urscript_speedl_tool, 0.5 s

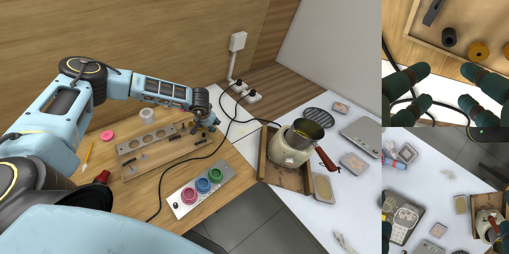R 462 160 -60, -1 100 -1, -90 -1 44, 112, tips 19 -66 131, 19 66 131, -19 66 131, -19 -66 131. L 70 549 445, 22 92 32, -82 -1 57, 28, tips 19 22 131, 19 -22 131, -19 -21 131, -19 21 131. Base. Head 26 51. Camera 626, -1 79 62, 100 1 0

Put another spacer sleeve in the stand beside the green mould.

speedl(in_tool([0.004, 0.005, -0.002, 0.00, 0.00, 0.00]), a=5) # right
rq_move(0) # right
set_thumb([0.000, 0.000, 0.000]) # right
set_index([0.000, 0.000, 0.000]) # right
set_middle([0.000, 0.000, 0.000]) # right
set_ring([0.000, 0.000, 0.000]) # right
speedl(in_tool([0.003, 0.003, -0.003, 0.00, -0.01, 0.00]), a=5) # left
rq_move(192) # left
set_thumb([0.000, 0.000, 0.000]) # left
set_index([0.000, 0.000, 0.000]) # left
set_middle([0.000, 0.000, 0.000]) # left
set_ring([0.000, 0.000, 0.000]) # left
set_base([-0.004, 0.003, 0.000])
set_head([0.00, 0.00])
